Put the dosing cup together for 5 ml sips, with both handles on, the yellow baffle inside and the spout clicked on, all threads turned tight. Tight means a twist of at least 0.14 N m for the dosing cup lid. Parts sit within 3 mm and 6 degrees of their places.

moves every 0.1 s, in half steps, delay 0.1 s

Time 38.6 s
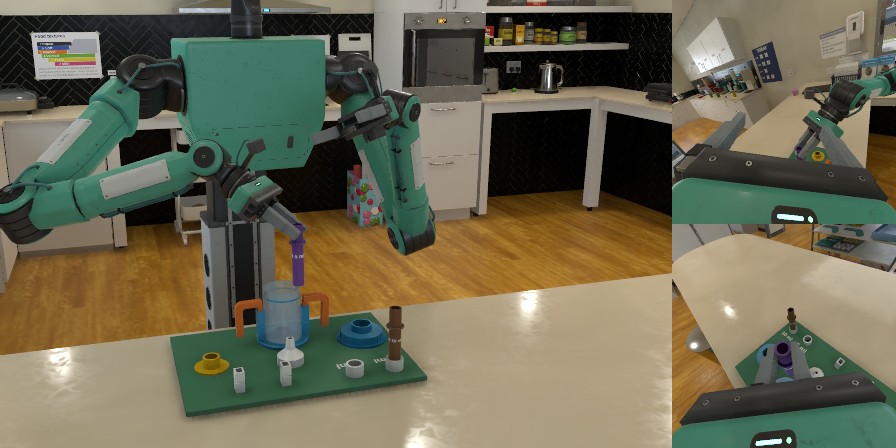C516 R482600576579556475469500405020e351593589 L498555595440507421430543557110e544631684

R469546535501494502500
R483566520
R493582510e481522531
R498584504e489522526
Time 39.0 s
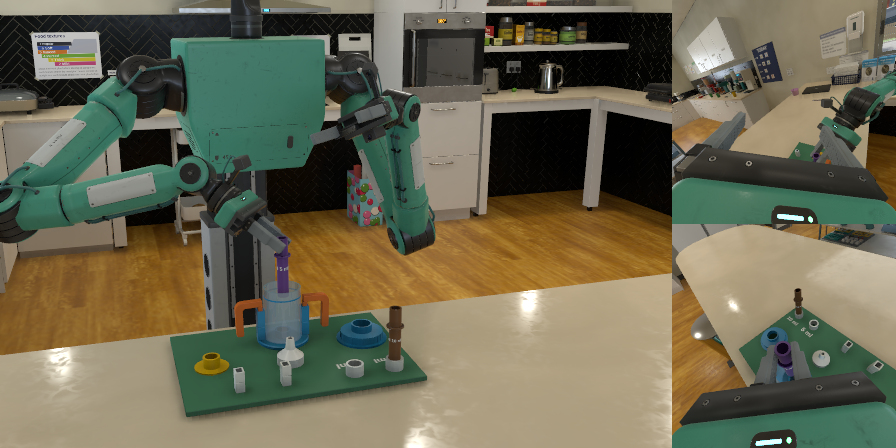C516 R476611583579557478472501404020e341595596 L498555595440507421430543557110e544631684

R500566503e494520519
R500542503e498516514
R500520503e500508507
hold
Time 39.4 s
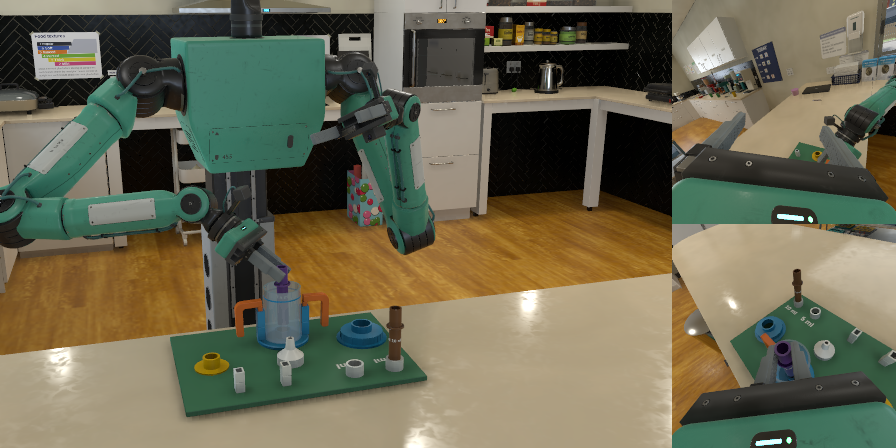C516 R476623583579557478472501404020e340599601 L498555595440507421430543557110e544631684

hold
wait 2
R500500500
R500504500502498499500
R498512501
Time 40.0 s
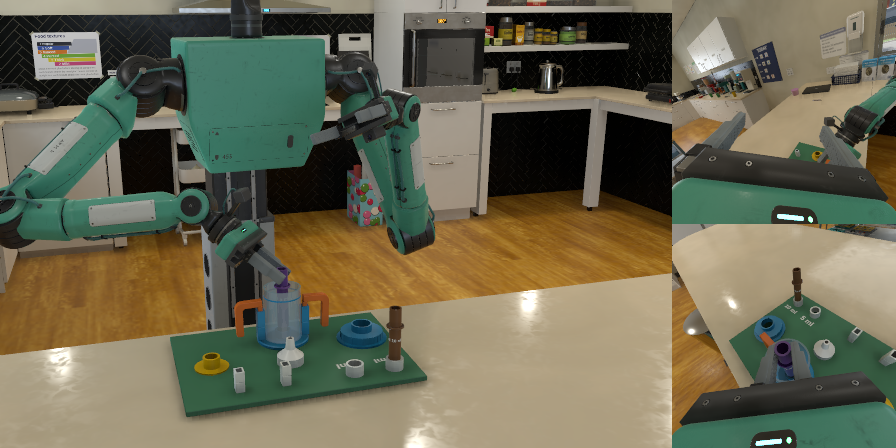C516 R476624583579557478472501404020e340599602 L498555595440507421430543557110e544631684

R498522501500500500500
R500524503
R500518503
R500508503
